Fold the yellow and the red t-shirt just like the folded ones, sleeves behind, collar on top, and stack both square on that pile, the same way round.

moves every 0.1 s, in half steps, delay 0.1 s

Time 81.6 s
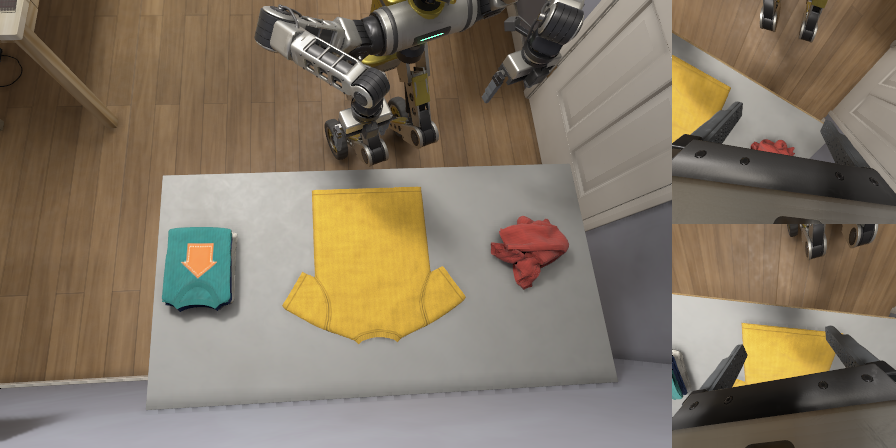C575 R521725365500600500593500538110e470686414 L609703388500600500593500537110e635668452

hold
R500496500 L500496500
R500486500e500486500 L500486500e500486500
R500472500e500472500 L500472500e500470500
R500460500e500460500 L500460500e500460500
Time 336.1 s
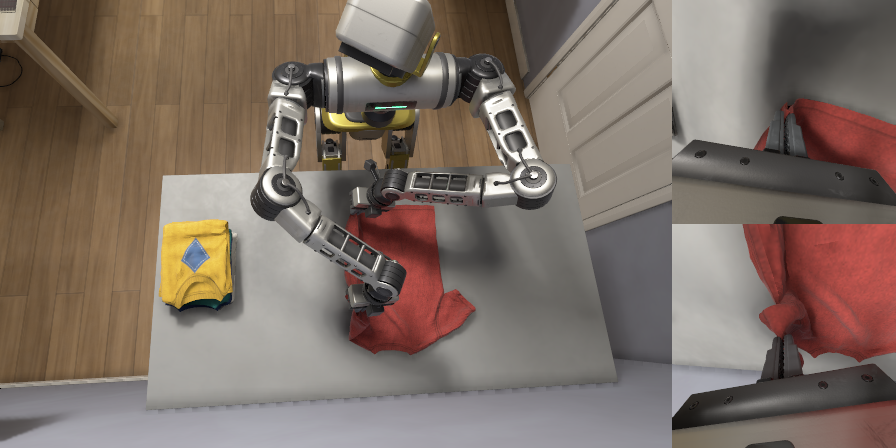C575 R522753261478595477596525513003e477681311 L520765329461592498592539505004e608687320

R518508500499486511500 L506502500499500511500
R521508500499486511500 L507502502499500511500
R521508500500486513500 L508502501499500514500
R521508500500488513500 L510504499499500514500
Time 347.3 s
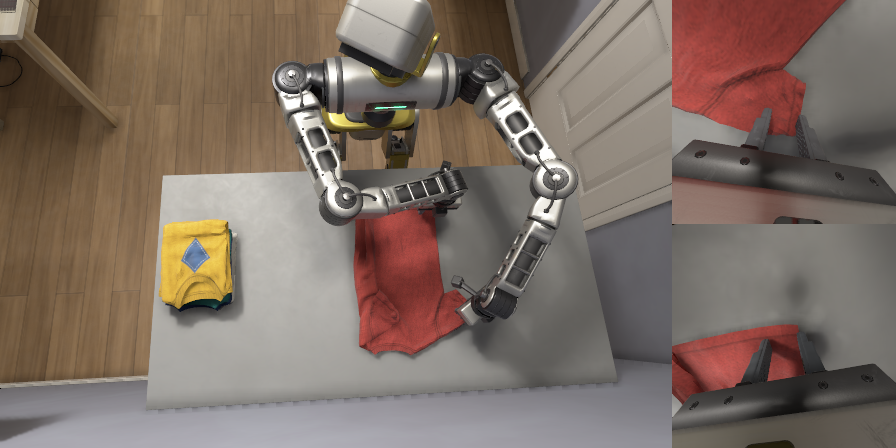C575 R576773332500600500600500504036e507704315 L596773262500600500580500560035e623695325

R498510501 L500512500
hold
hold
hold
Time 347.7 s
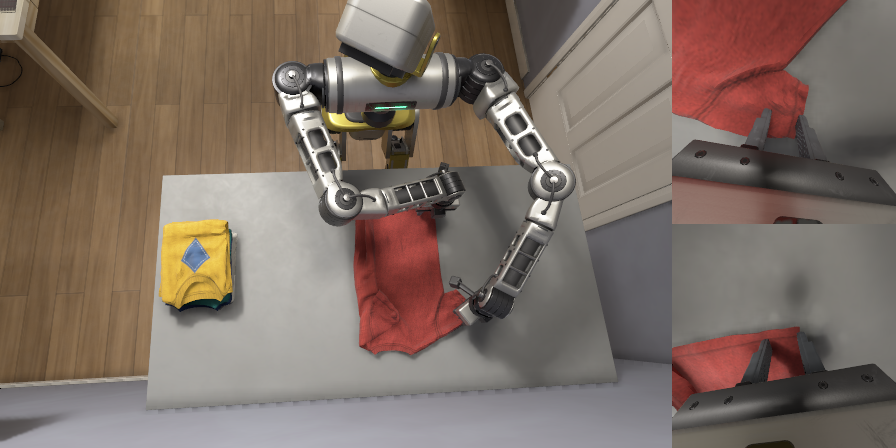C575 R575775332500600500600500505036e507705315 L596775262500600499580500560035e623696325

R500502500 L500502500
L500504500
R500504500
R500504500 L500504500
R500504500
R500506500 L500506500
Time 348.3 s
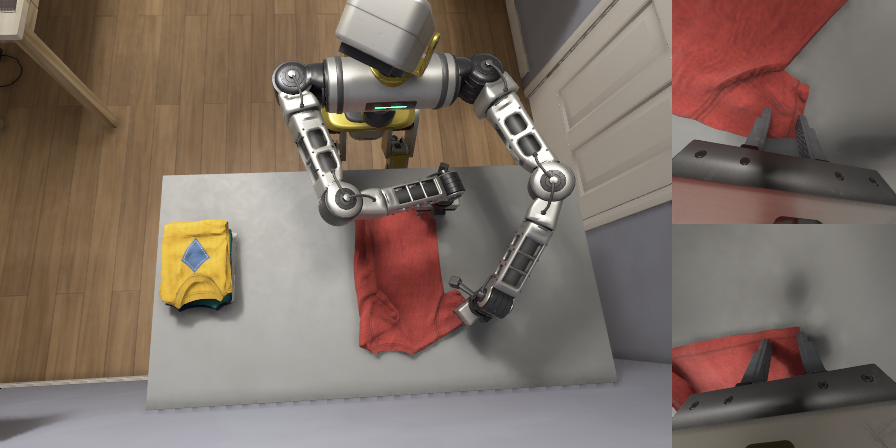C575 R575776332500600500600500505036e507705315 L596776262500600499580500560035e623696325

L497506500
R497506500 L496506498
R494506500501500502493 L495506497500500500495
R492506499 L495508497
R492506499502500499493 L495508497500500500493
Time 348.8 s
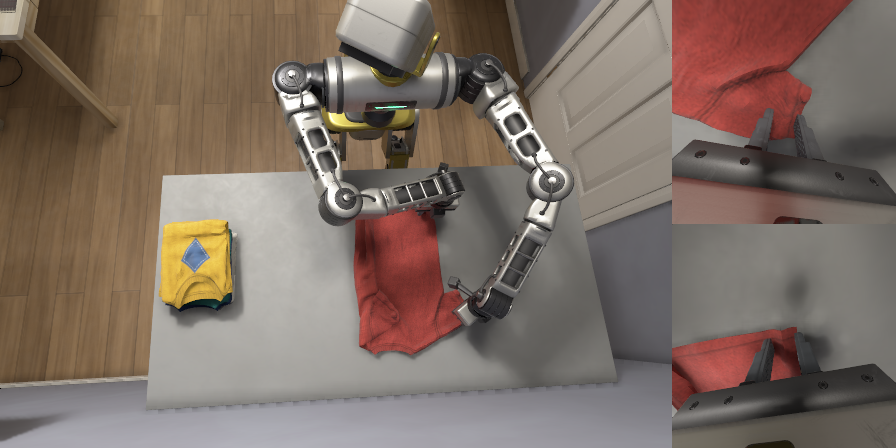C575 R575776332500600500600500505029e506705315 L595776262500600499580500560030e622696324

R492506499 L495508497
R492506499500500500494 L495508497503500500495
R492506499 L495508497
R493506498500500500494 L495508497500502500493
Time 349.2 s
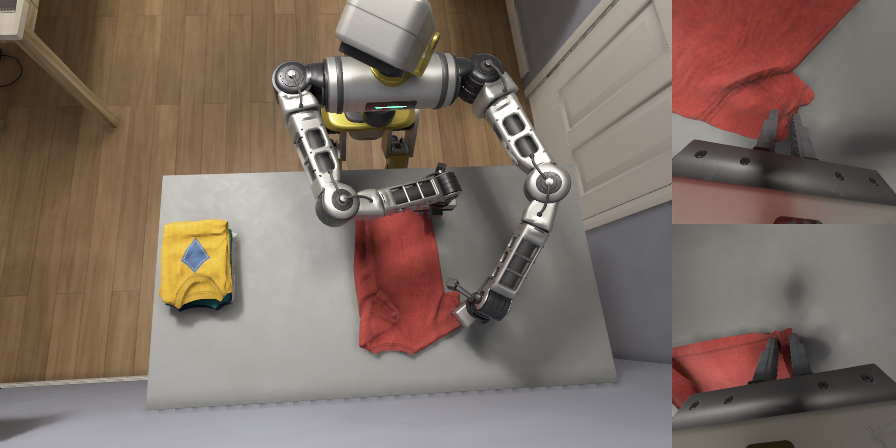C575 R573776332501600500600499505017e505705314 L594776261500600500580500560018e620697324

R493506498 L495508497
R492506499501500502496 L496508498500500500497
R492506499 L495508497
R493506498498500501495
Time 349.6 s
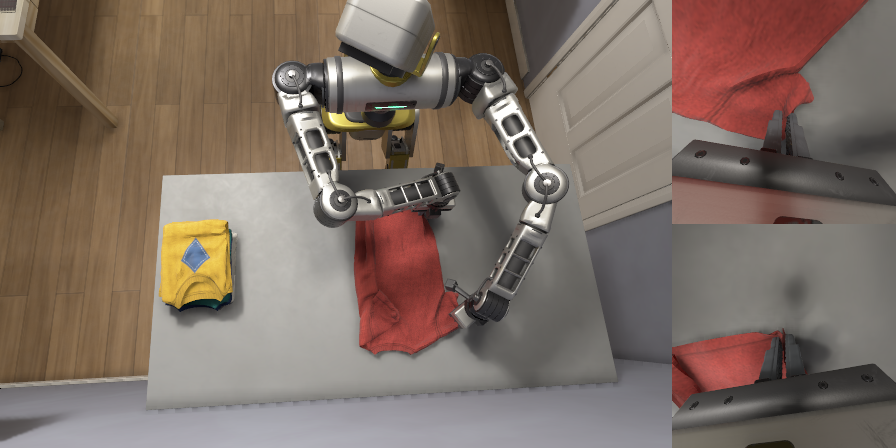C575 R572776332501600501600499505006e504705314 L593776260500600499580500560008e619697323

R494506500
hold
R497506500501500502500
hold
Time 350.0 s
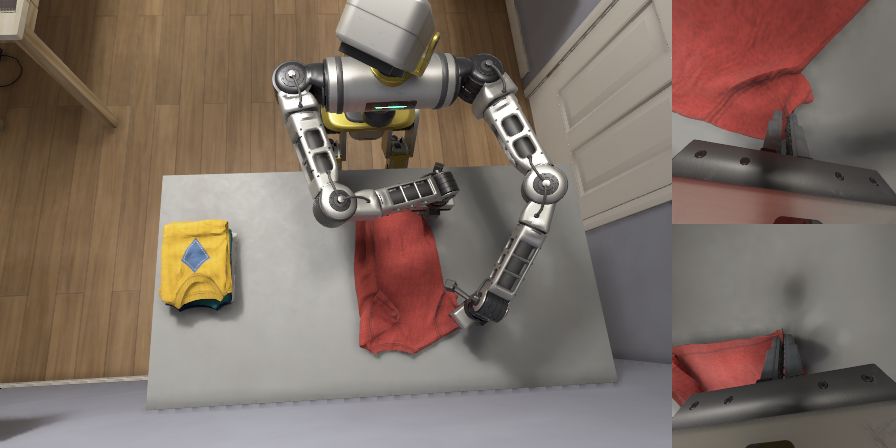C575 R572776332501600500600499505004e503705314 L593776260500600499580500560007e619697323

R497504500 L498510501
hold
hold
R499506498
hold
hold
hold
hold
hold
hold
hold
hold
R499504498
hold
R499506498
hold
hold
hold
hold
hold
hold
hold
hold
hold
hold
R499504498
hold
R499506498
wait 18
R499504498
hold
R499506498
hold
hold
hold
hold
hold
R499502498500500500500 L497504500501504502500
R499500498500500497500 L494496500500506500500
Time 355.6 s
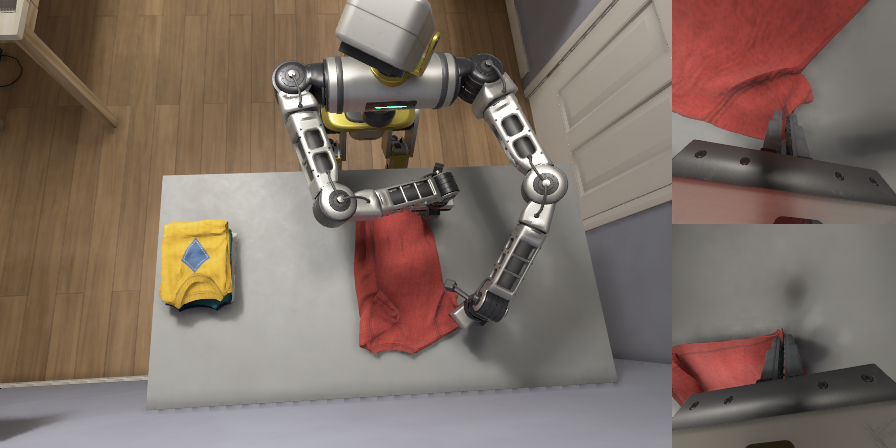C575 R572776332500600500600500505004e503705314 L593776260500600499581500559007e619697323

R499494498 L492486499499508498500
R498488501499500496500 L492474499499512498495
R498486501500500494500 L490466498499516498500
R499484498502500493500 L489464499499516498500
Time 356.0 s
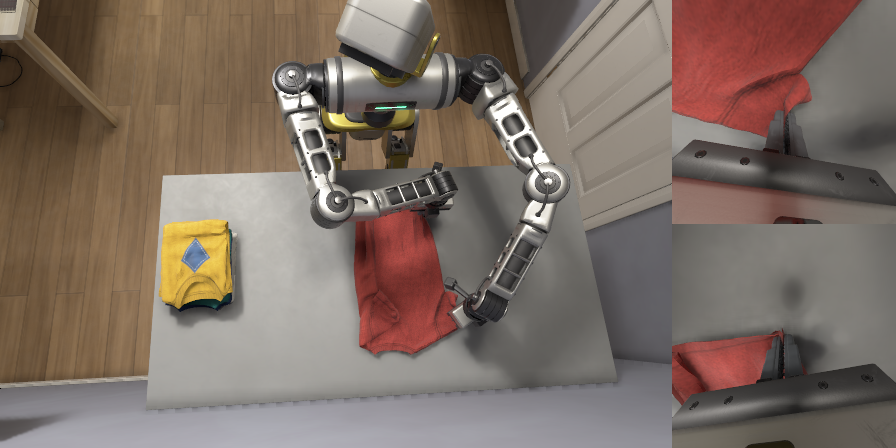C575 R571773332504600500600496505004e501704313 L591771260501600498585500552004e619695323

R499484498501500492500 L484466500496516498500
R498486501499502493500 L485468497496518498500
R498488501499502493500 L483472499497518497500
R497488500501500492500 L483474499498516494500
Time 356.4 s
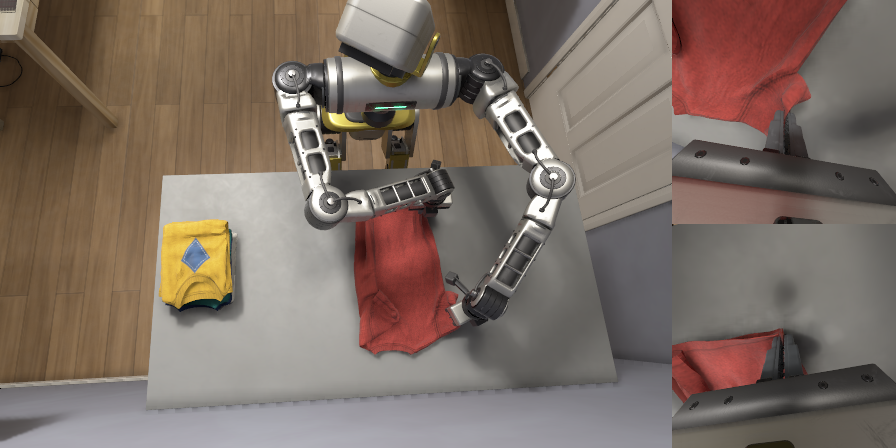C575 R571770332509600500600491504004e498702312 L588764259502600495591500541004e619691323

R496490498501500492500 L480474498496516493500
R496490501501500492500 L480474498496516493500
R496490501501500492500 L479474500495514491500
R494490500501500492500 L476476499495514491500
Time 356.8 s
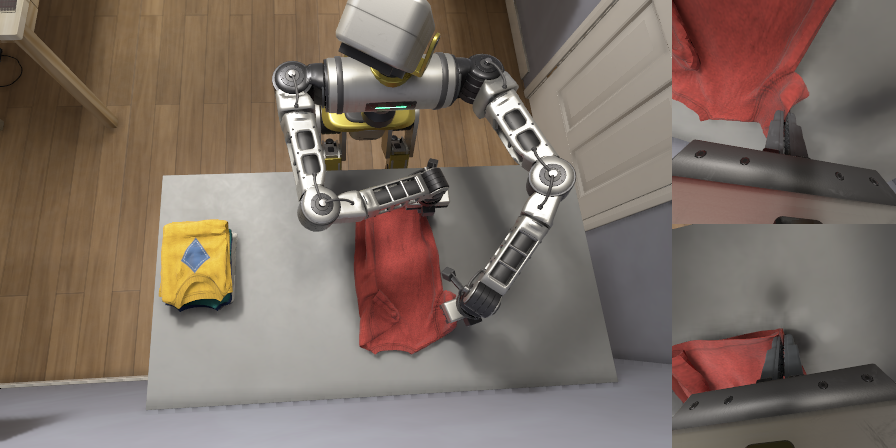C575 R570768332515599501599485504004e493702311 L584758259507599492595495531004e617687323

R494490500501500492500 L475476498496516493500
R494490500501500492500 L476478499496516493500
R492492499501500492500 L476478499496516493500
R492492499499500490500 L473480499495516491500
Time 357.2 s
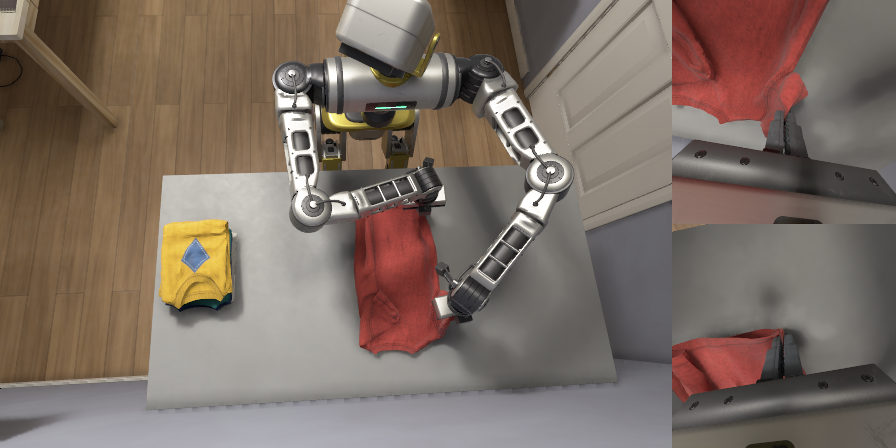C575 R569766332521598501598479504004e489702310 L578753259512599488598491520004e613683322

R492494499499500490500 L473484499495516491500
R493496501501500492500 L473488499496514493500
R493496501502500490500 L473490499496514493500
R493496501502500490500 L473492499496516493500
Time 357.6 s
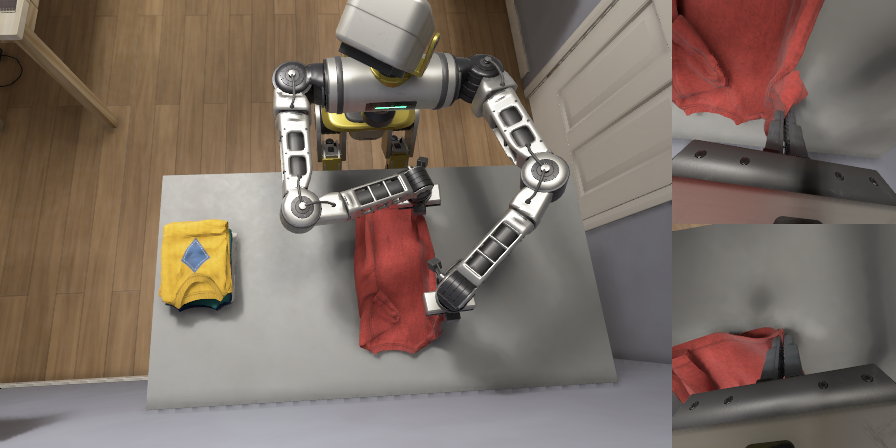C575 R567765332528596501596472504004e483703310 L573751259516597483598485509004e609681322

R492498499501500489500 L474496501497516490500
R493500501501500489500 L476500499498514488500
R492502499500500487500 L473504499501512489500
R493502498500500487500 L476504499501512489500
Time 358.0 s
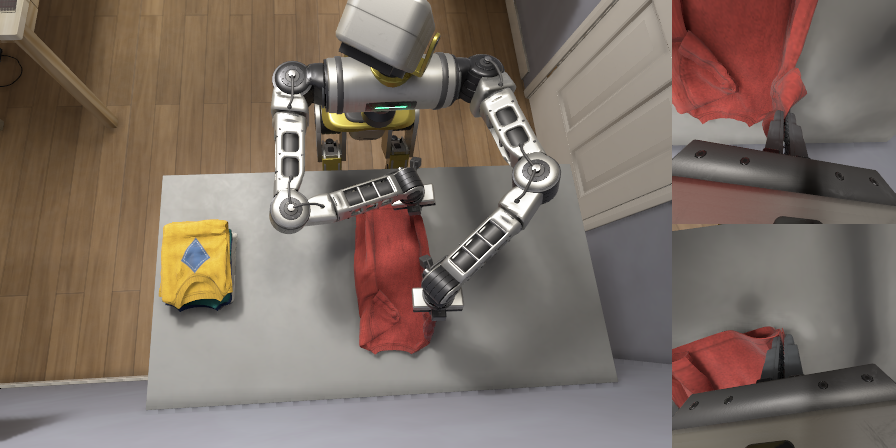C575 R565765332536593502593464504004e477704310 L567750259522596480597478499004e603681320

L484504500
R498500501
hold
hold
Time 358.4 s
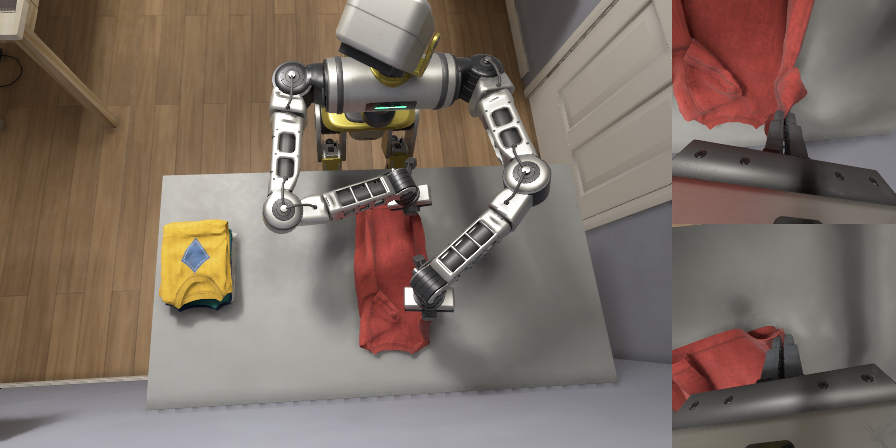C575 R565765332539592502592461504004e475705310 L565751259524595479597475496004e601681320

hold
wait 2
R497498500500500494500 L489498499500506494500
R493496498500500487500 L479498500501512489500
R489500499500500484500 L473502499501514486500
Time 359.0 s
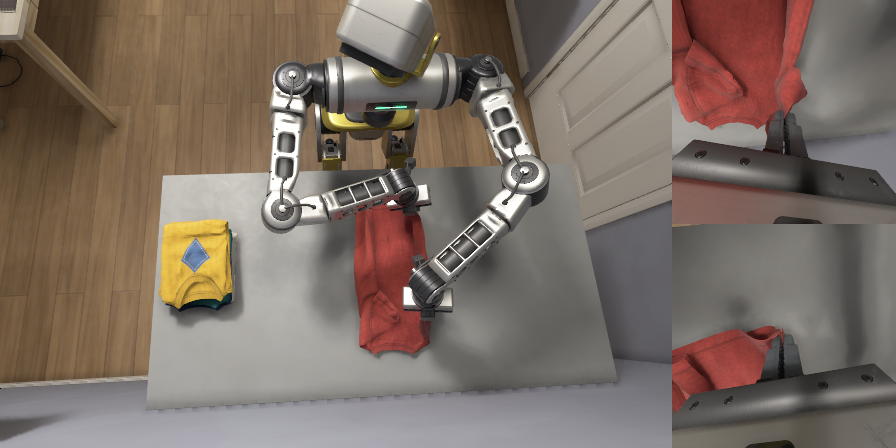C575 R564764332543590502590457504004e472706310 L563750258527594479595471492004e598681320

R490502501501500486500 L473508499500514487500
R492504499501500486500 L473512499500512487500
R492504499501498486500 L473512499500512487500
R490506501501498486500 L472512498500514487500
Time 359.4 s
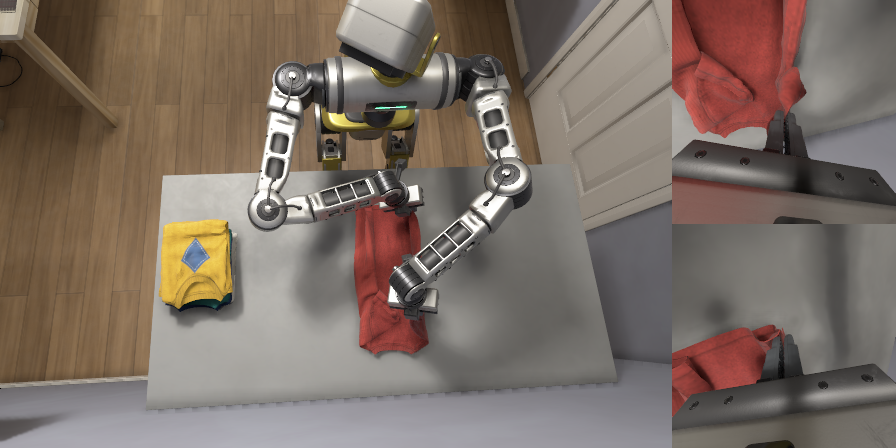C575 R562765331552586502585448504004e464710312 L557752258533591476591462484004e590683319

R490506501501500486500 L473514499501514489500
R492506499500502487500 L474516501503512487500
R490506501501500489500 L476518499503512487500
R490508501501500489500 L474522501503512487500
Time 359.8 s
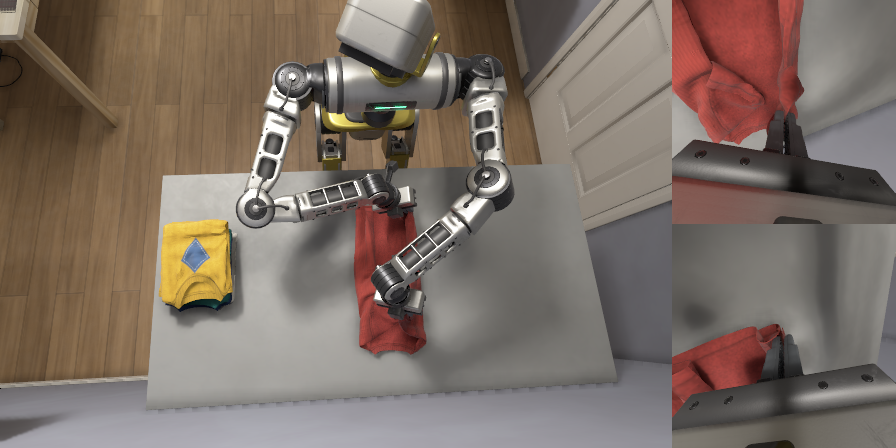C575 R560766332559580503580440504004e457713315 L552756258539588474585455475004e581686319

R492512499500500487500 L474528501504512486500
R492514499500500487500 L474532501504512486500
R492514499501500489500 L477534501503512487500e461540504
R492514499501500489500 L480532501503510487500e465546506
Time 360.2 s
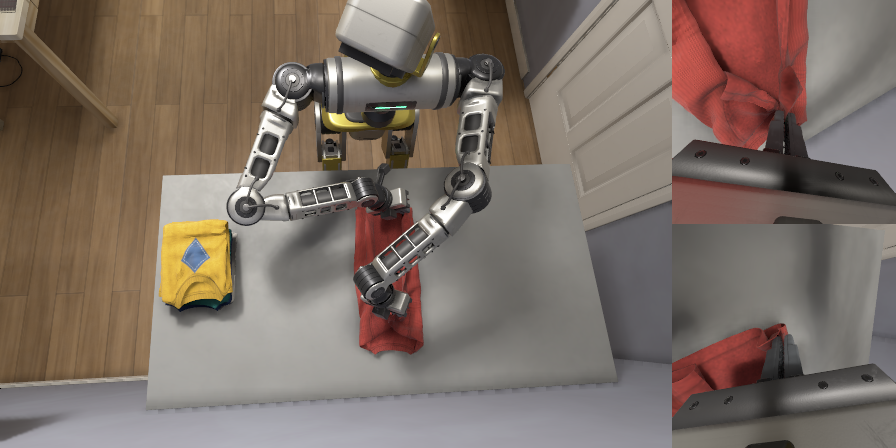C575 R558769331566575503575434503003e451717318 L546762258545585473578447466004e572694320

R492514499499500490500 L483530501502508490500e468542509
R493510501501500492500 L486524502502508493500e475532505
R497506500 L492516499500506494500
R500502500500500497500 L494508500
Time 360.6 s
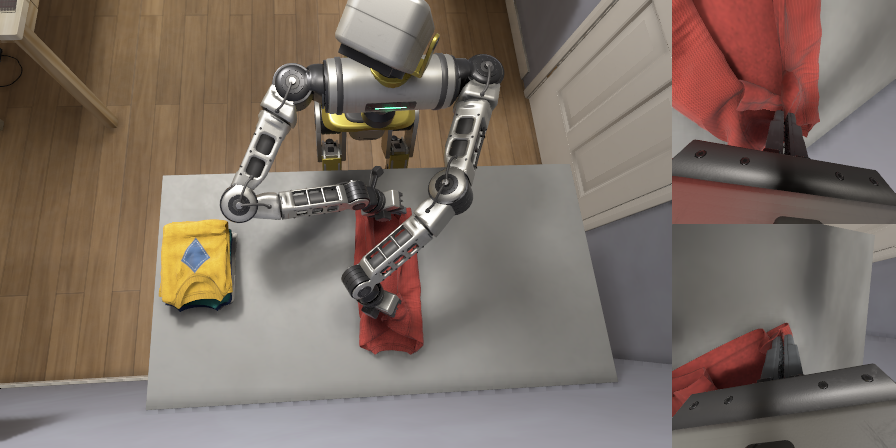C575 R557771331571571503571429503003e447720321 L543767258549582471573443462004e567701321

hold
R500500500
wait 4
R498500501 L497500500
R497502500 L493500501
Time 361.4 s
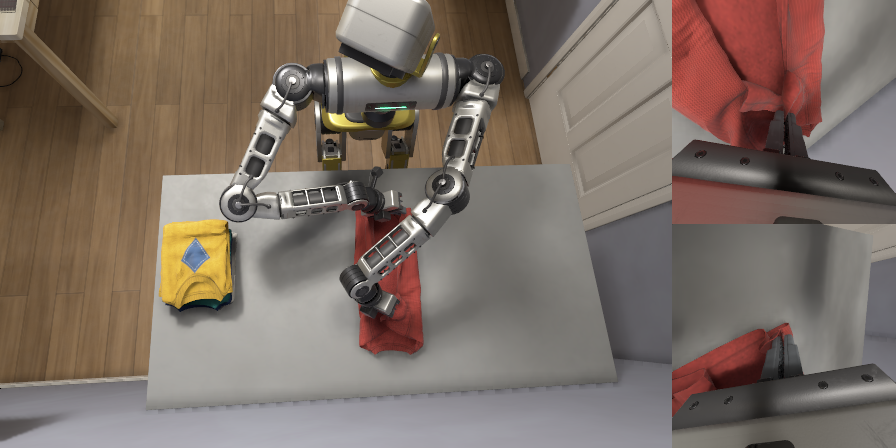C575 R557771331571570503570429503003e447720321 L543768258549582471573443462004e566701321

R497502500501500502500 L488502502
R497502500 L490502501
L496502501
hold
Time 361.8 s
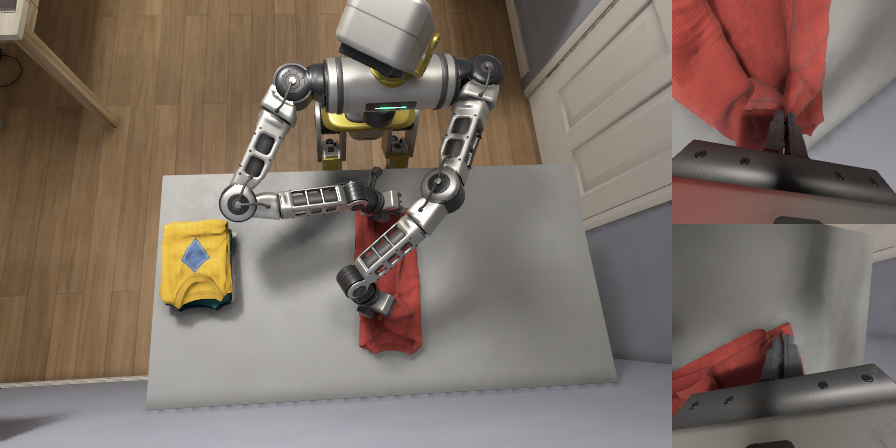C575 R556771331570571504571430503003e447720321 L541768259549582471573443462004e564702322

hold
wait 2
R500500500500500500510 L499498498500500500510
R500498500499500498512 L499498498501500502511
hold
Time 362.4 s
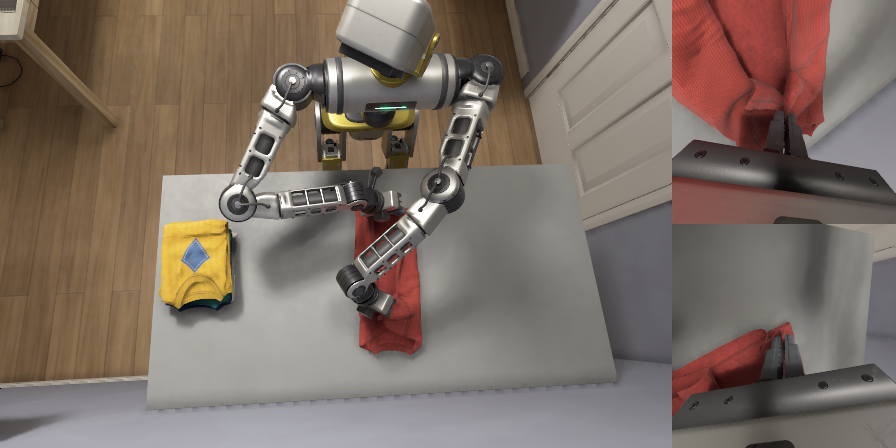C575 R556771331570571504571430503015e447720321 L541768258549582471573443462015e564702322

R500500500500500500508 L500500500500500500507
R500500500 L500498500
R497500500 L498498501
R490496501 L493496501500498503500
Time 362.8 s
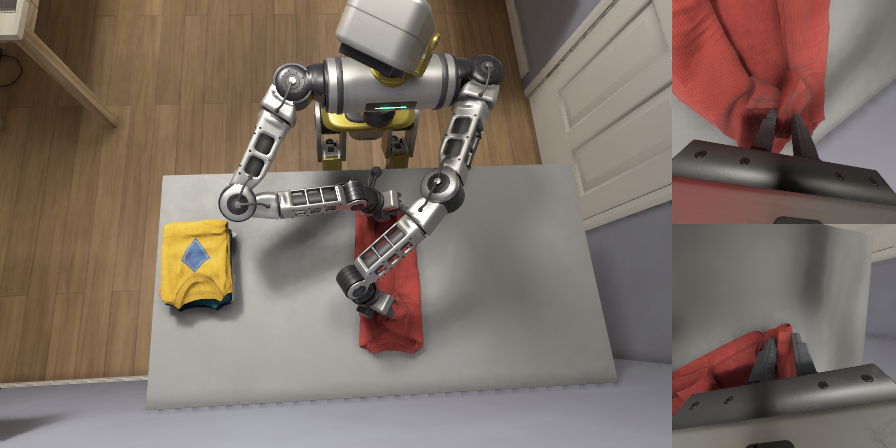C575 R556771331571571503571429503023e446720321 L541768259549583471573444461022e564702322

R484494500 L485492504500498506500
R473490499 L477486507499498508500
R465488498500500500503 L474484509497496513503
R462484498501502502500e465470514 L475480511497496515500
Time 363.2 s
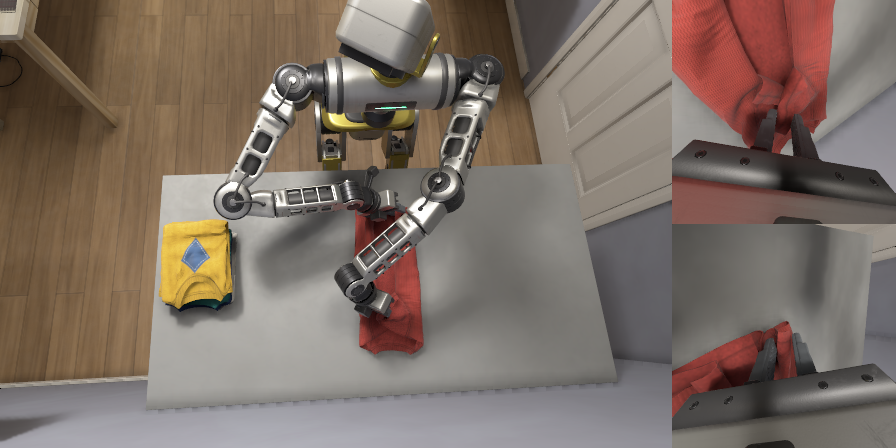C575 R552769331571571503571429503023e441717323 L537766260545585472576447463023e564700322

R463480500501504504504 L483476511499494517500
R466478500503506510500 L492474509500490516500
R469478500506506513500 L496476511500488516503
R472478500506508513500 L498474510502488514500
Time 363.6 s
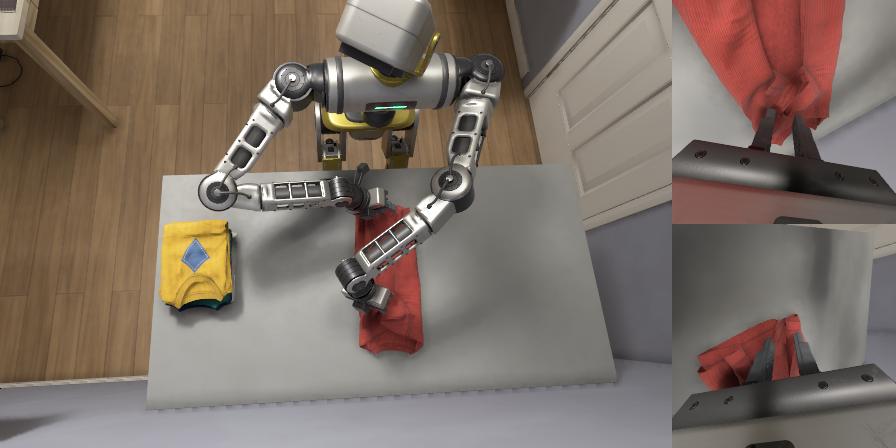C575 R544765331567574502574433500027e436711325 L534761262537589473584456468028e570694320

R474476503506508513500 L498474510502490514500
R480478504506508513500 L496476508502490514500
R487480503505506512503 L500478506500490513500
R493484504504504507500 L500484503501492510500
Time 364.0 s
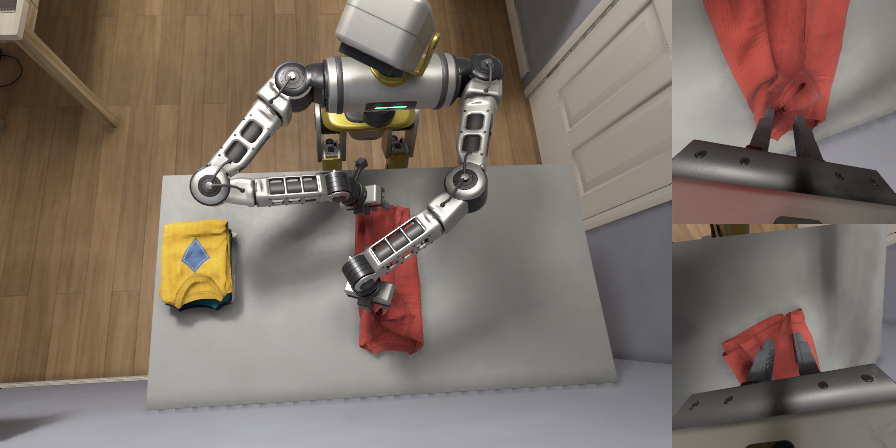C575 R539761332560580502580440492029e435706325 L534755264529593476590465475028e575690319

R494488502504502505500 L500490503500496506503
R496494501503502503500 L500496503501498502500
L500498500
hold
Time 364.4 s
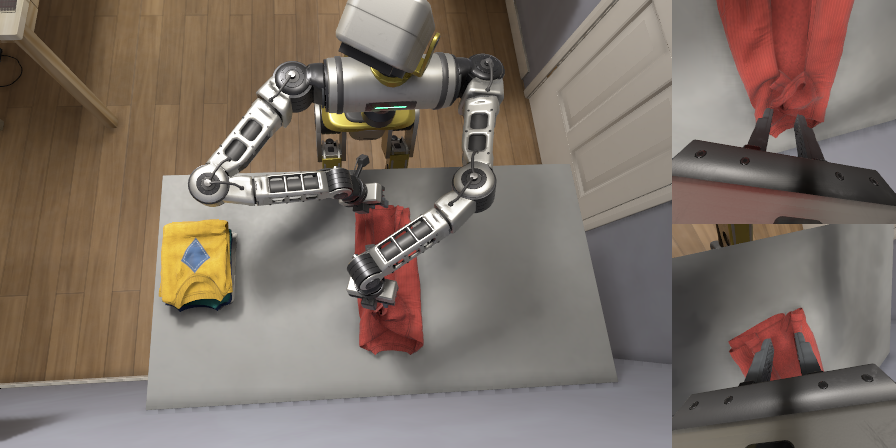C575 R538758332557582502582443490030e435704325 L534753264526594477592469477031e576689319

hold
hold
hold
R497498500502502499500 L508498501500496503500
R494498500503504500500 L518496503500492506500
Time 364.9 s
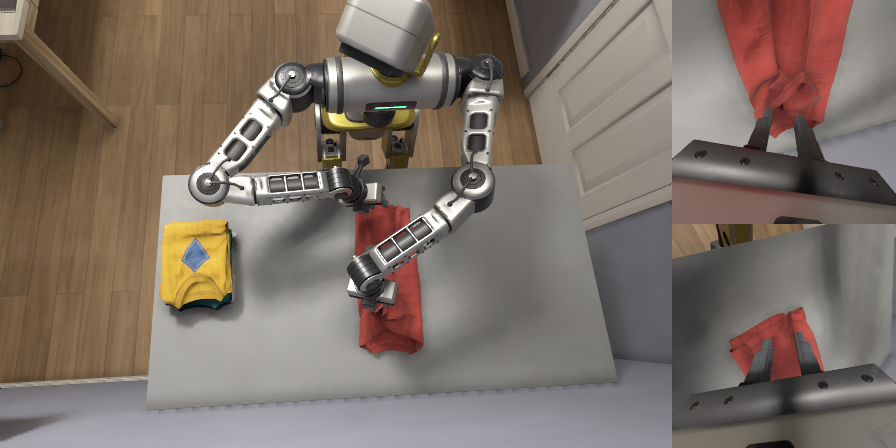C575 R538758332558582502581443489030e435704325 L534753264526594478593469478031e577689319

R492496499506508500500 L529492507499486508500
R487494497508512501500 L537490510501482510500
R483492496508514501500 L544486512503476513500
R482492497510514499503 L548486514504474515503
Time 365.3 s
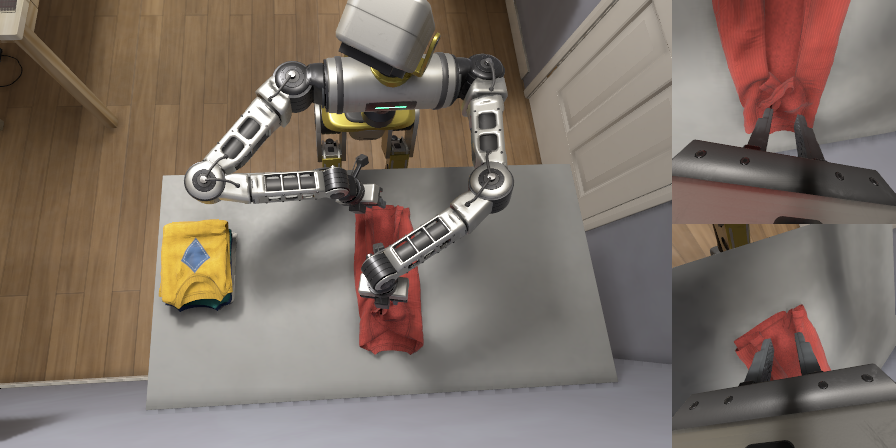C575 R535757332557582502581444480030e432704327 L542751266521596481597477491031e588687318

R482494497511516501500 L548488517502472514500
R482494497511516501504 L545488520502472514500
R485494497511516501500 L541490521502472514500
R485494497511514501500 L538492520503472516505
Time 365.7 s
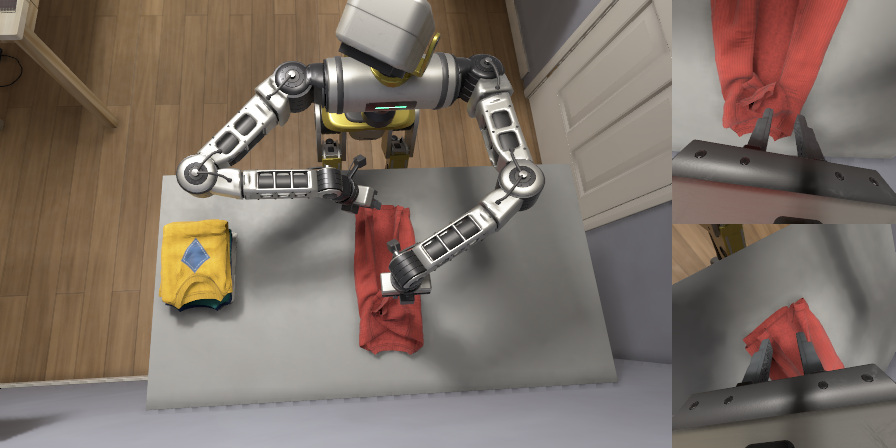C575 R531756331557582502578447466034e428703331 L551748270514598486599487510034e602684319

R487496497511516501500 L532494523503472516500
R489498496511516501500e489490509 L529496522502472514500
R490500498511516501500 L522498523504474515500
R492500496510516499500 L518500524506474516500
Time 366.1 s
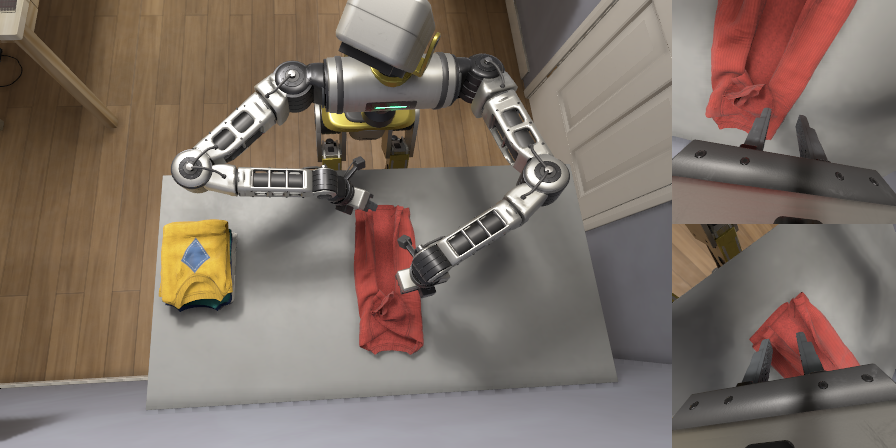C575 R529755330557582502573451453034e426701333 L557747275505599490595498530036e613684322

R493500498510516499500 L516502528507474515500
R493500498511514501500 L517502533507474515500
R493500498511514501500 L514502535509474516500
R495500497511516501500 L514502538509474516500
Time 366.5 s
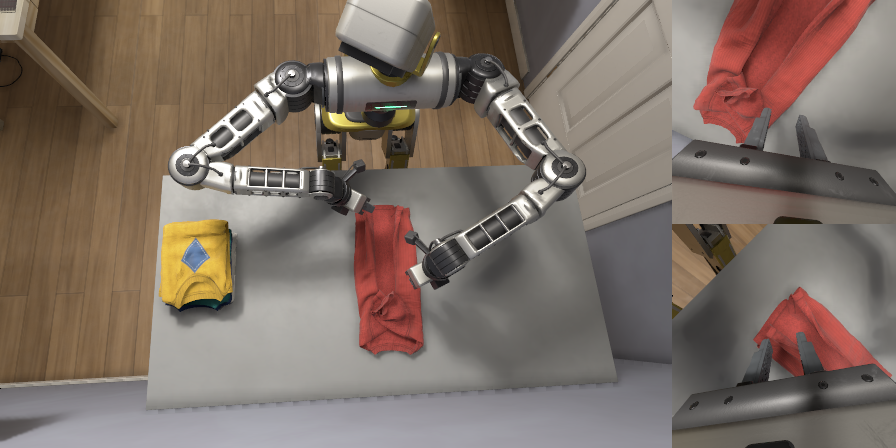C575 R527755330557582503567455441034e424702334 L561748281495600495587507548036e622685326

R496500498511516501500 L512502539507474515500
R496500498511516501500 L511502541507474515500
R495500497510516499500 L509502542509474516500
R495500497510516499500 L507502546507474518500
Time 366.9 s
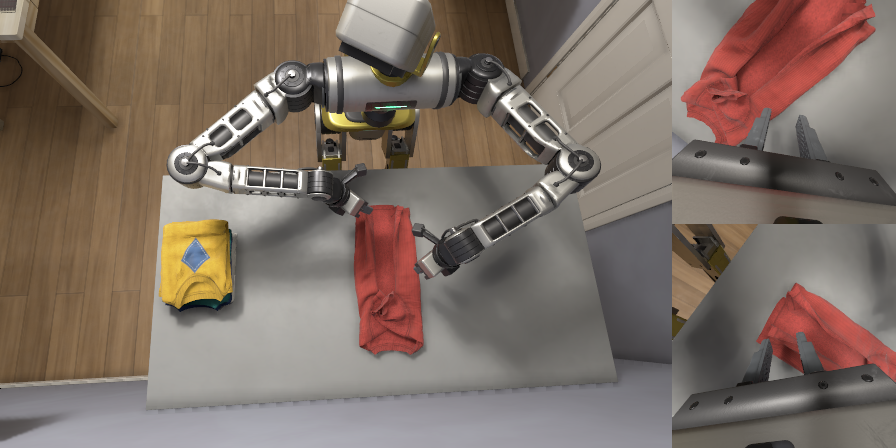C575 R526755329557582502560460430034e423702336 L563748290484599498575513565036e632687331

R496500498511516501500 L506502547506474516500
R496500498511516501500 L505504546507474515500
R497500497511516501500 L503504544509474516500
R499500498511514501500 L502504543509474516500
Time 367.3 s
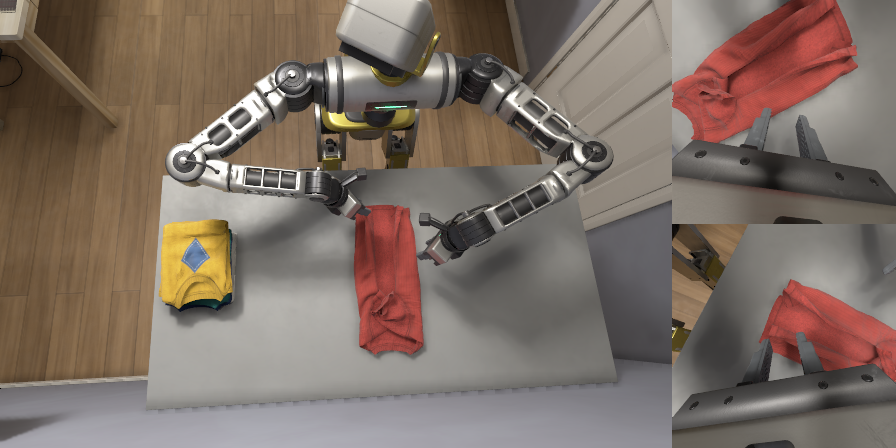C575 R525755329557582502551467421034e423702336 L564749300473596499559518579036e641690338

R499500498511514501500 L499504543509474516500
R499500498510516499500 L498504544509474516500
R500502497511518501500 L495506544510474515500
R502502499514520501500 L494508542512474514500e523504528
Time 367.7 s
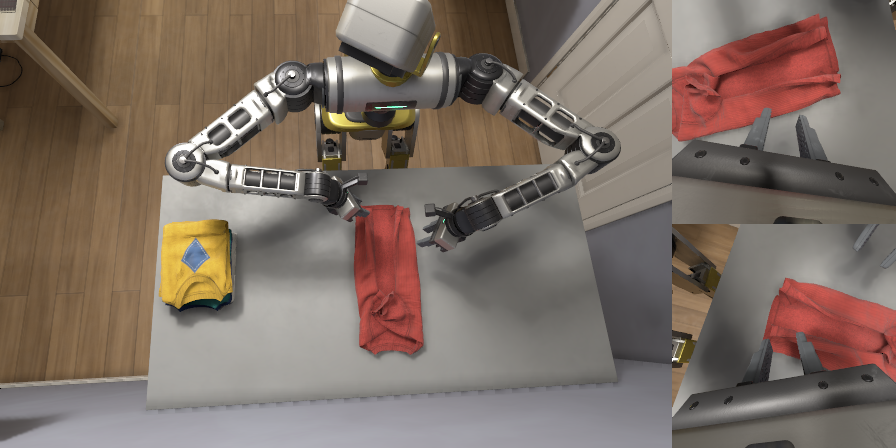C575 R525755329557582503541474413034e422703337 L564750309462592498540518590036e648692345

R503506497514522501500 L492512543513476512500
R503510497514522501500 L489516546513476512500
R506514498516522500500 L488524544513474512500
R507516499516522500500 L486528543512474514500
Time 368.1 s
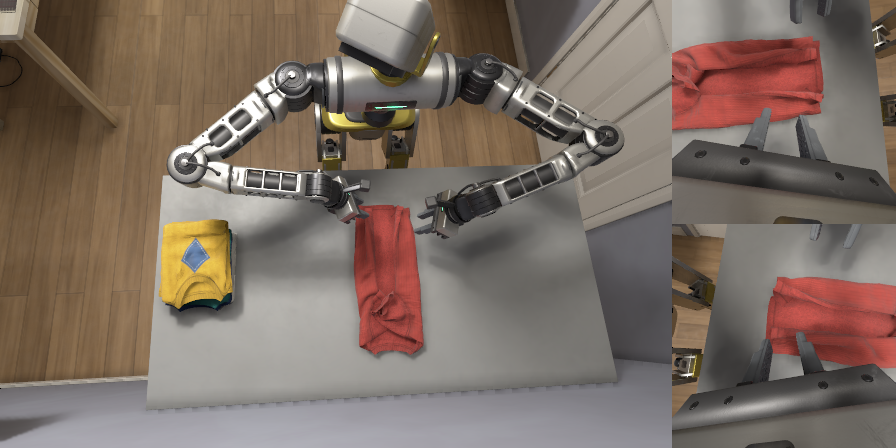C575 R526757328557582502526484405034e423704336 L562753319454589499521512597036e652695350

R507518499516520500500e509508492 L484532540512474514500
R507522499514520501500e508506491 L484536537513476512500
R507530499513520500500 L486542530512478511500
R508538501511518501500 L487546524511482509500
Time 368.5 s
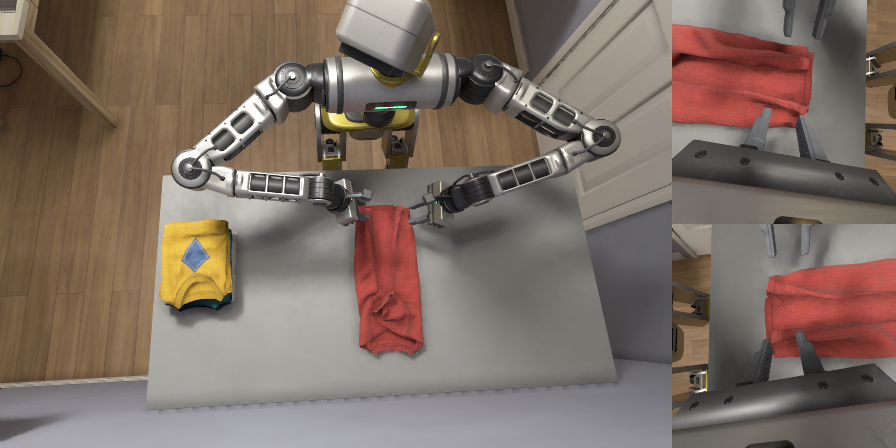C575 R528762328558582502512495401034e425706334 L558761326446584497502505600036e654700353

R507538502508512501500 L490544519508488506500
R506530500506508500500 L493536511505492503500
R503518500 L495520504503496503500
L498506501
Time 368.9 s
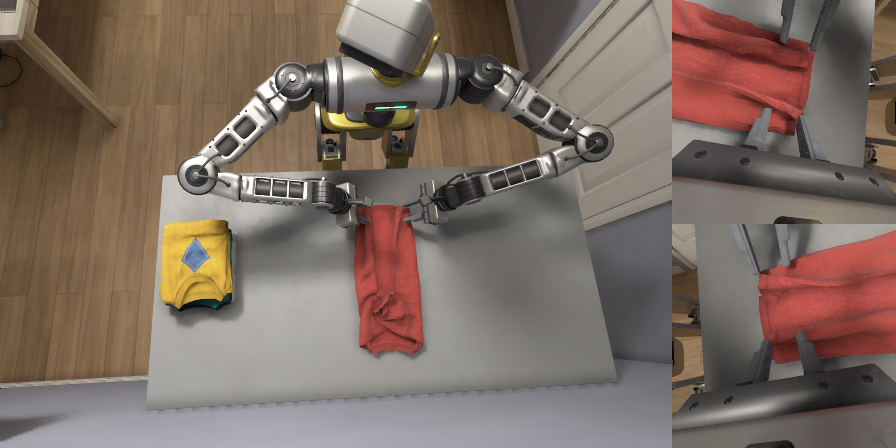C575 R529768328557582502505500400034e427710333 L557768329443582497496500600036e654704353

hold
hold
R499508498 L499508498
R497518497 L499518498
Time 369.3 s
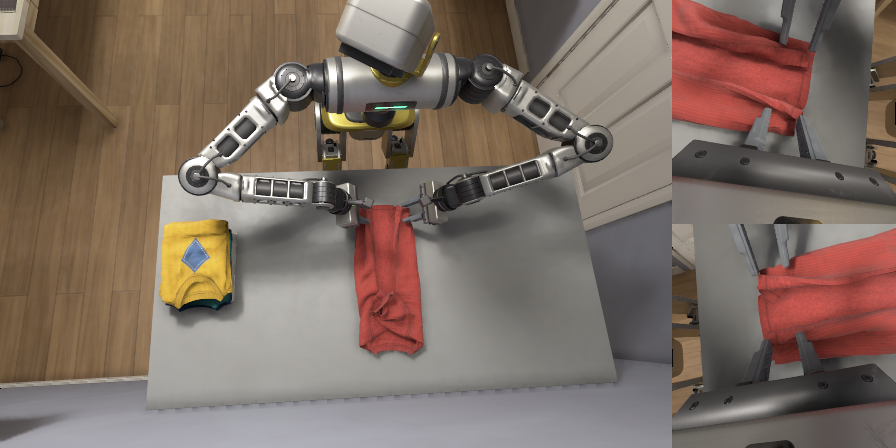C575 R529769328557582502505499400034e427711333 L557769329443582497496500600036e654705353

R497524497 L500524497e494504492
R500522497503502500500 L500522497
R500514500 L500514497
R500504500500500500500
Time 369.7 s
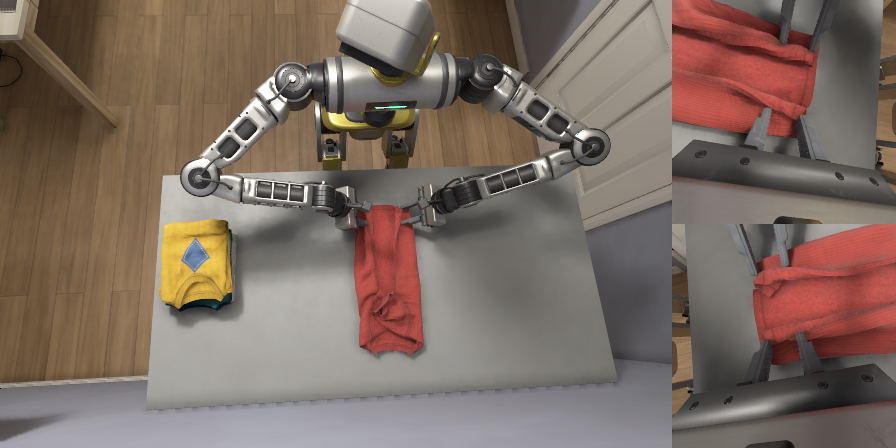C575 R529773327557582503504501400034e427713333 L556773329443582497496500600036e653706352

hold
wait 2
R500502500 L500502500
R500504500 L500504500
R500504500 L500506500
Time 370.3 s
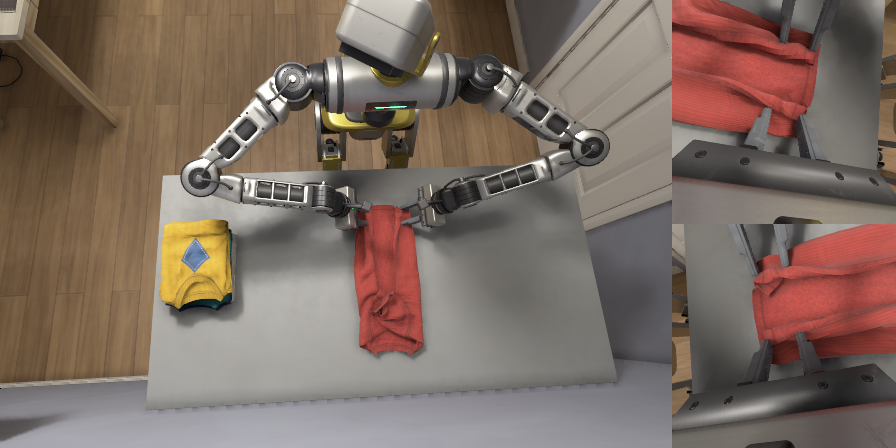C575 R529773327557582503504500400034e427713334 L556774329443582497496500600036e653706352

R500504500 L500506500
hold
L501504502
R500504500
L500506500
R500504497 L500506497
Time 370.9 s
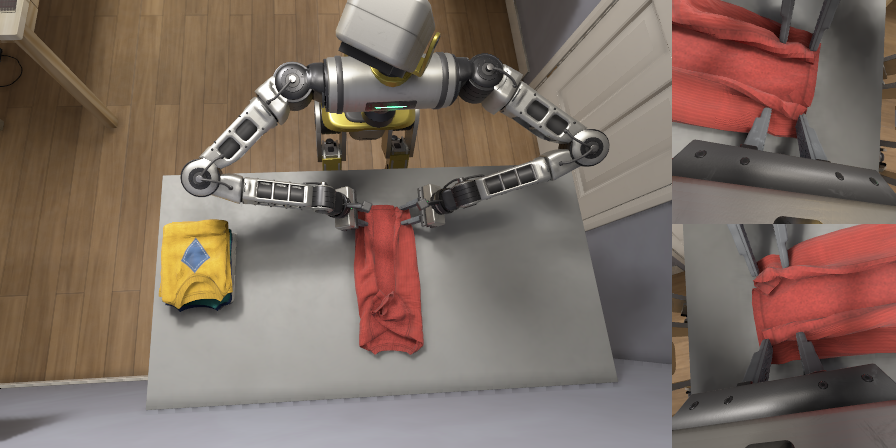C575 R529774327558582502504500400034e427713334 L556774329442582497496501600036e653706352

R500504494500500500495 L502504496502498499493
R499504493 L502506493
R499504493501500502493 L500506494502500499494
R501504492 L502504493
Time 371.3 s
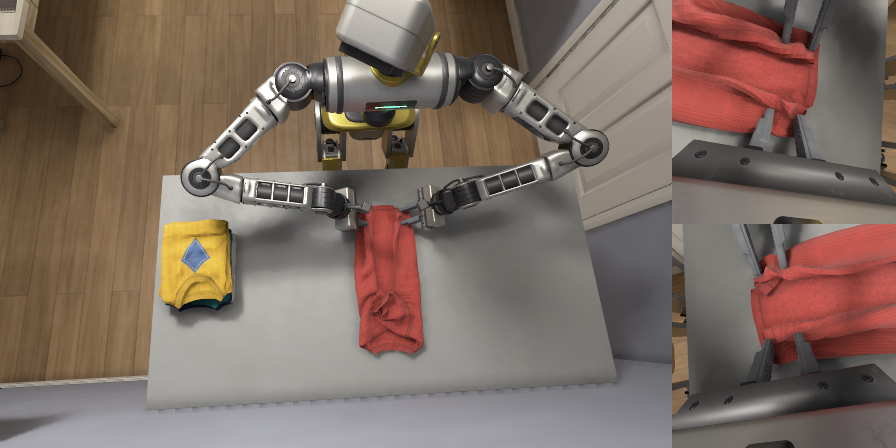C575 R529774326558582503505500400023e427713333 L556774328443582497495501600023e653706352

R501504492500500500494 L502506493502500499494
R501504492 L501506492
R499504493500500500494 L500506494502500499494
R499504493 L501506492
